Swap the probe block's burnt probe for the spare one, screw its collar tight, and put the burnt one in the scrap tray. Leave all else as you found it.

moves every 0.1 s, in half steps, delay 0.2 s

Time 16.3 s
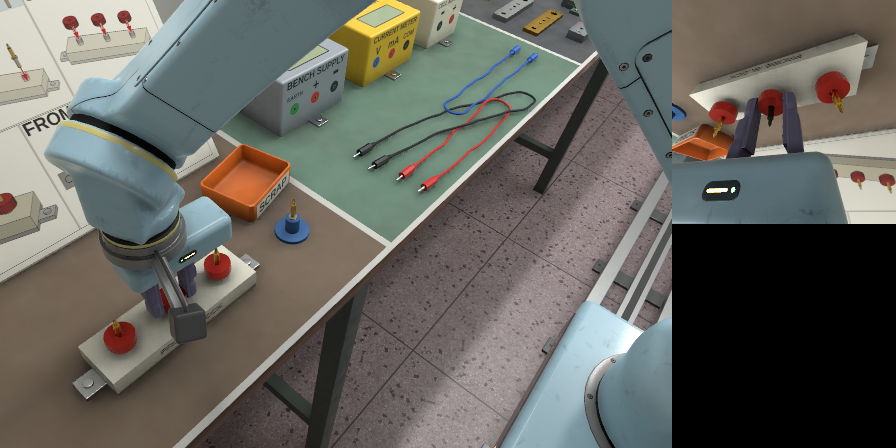C546 R468615324500600500439500421026e526507315

R512498498500384500500
R512498502500384500500
R512498504500384502500
R512500506500384502500
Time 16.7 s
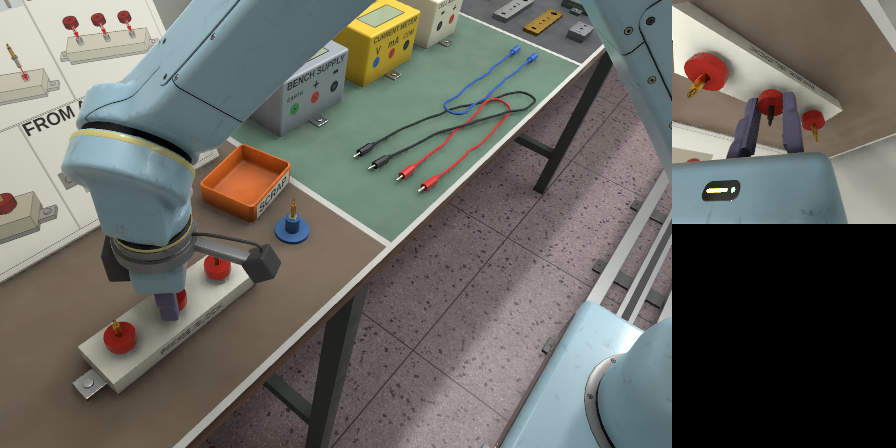C546 R470615324500600500523500403026e529507324

R510500508500384502500
R506500510500388502500
R504500512500390502500
R502500512500392502500
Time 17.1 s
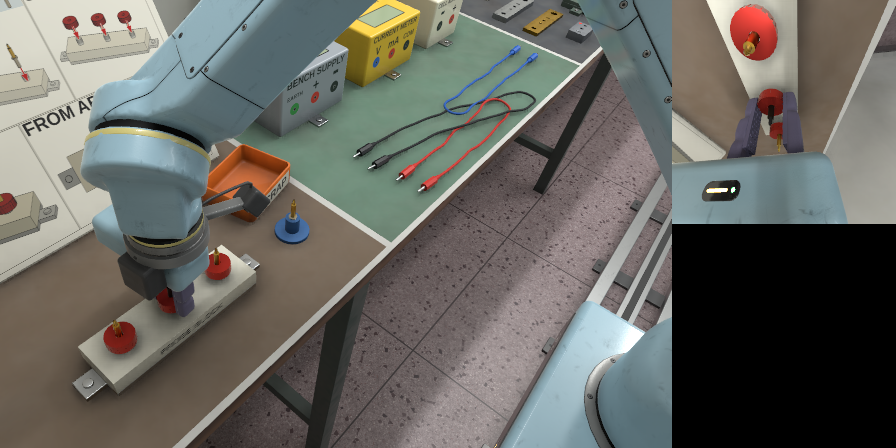C546 R472615325500600500589500455025e531508333

R498500512500392502500
R496500512500392502500
R494500510498392502500e508526552
R492500508498394502500e508546576
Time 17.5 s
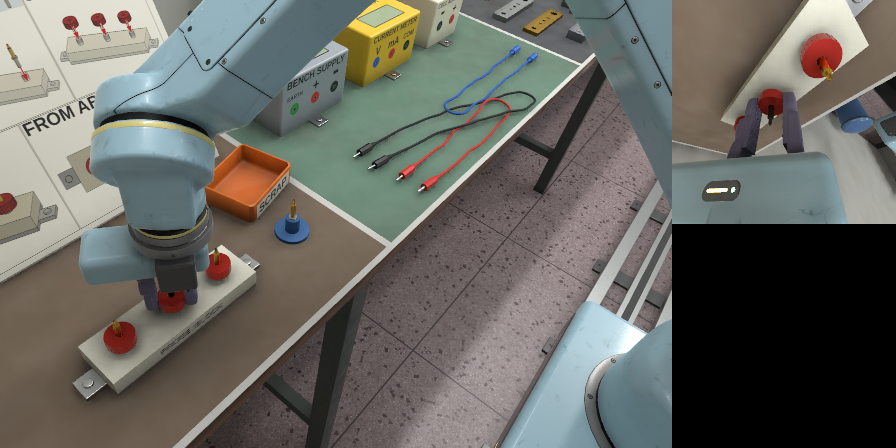C546 R473615328501600500594499535025e533511342

R490500508498402502500e507556582
R492500506498422502500e504542554
R492500504498448502512e502520524
R496500502498476502500e502508508
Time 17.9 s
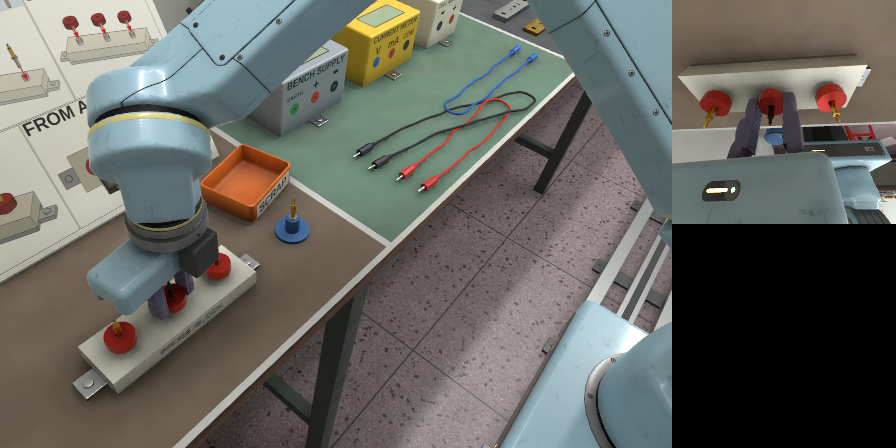C546 R471615329501600500545499589025e534519356

hold
R500500498500500500500
hold
hold
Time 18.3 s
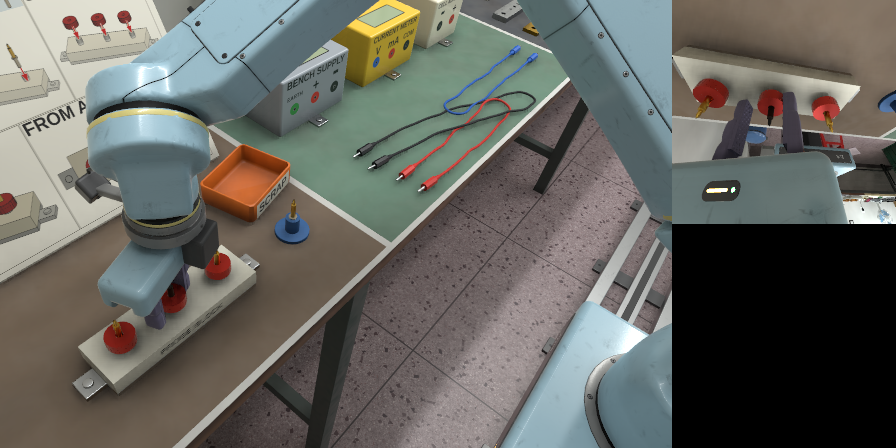C546 R470615330500600500529500596037e534522359

R506500502500522500500
R510498504500548500500
R514500498500578500500e502458456
R514502490498600498500e493436412
R508498486500608500500e493444410
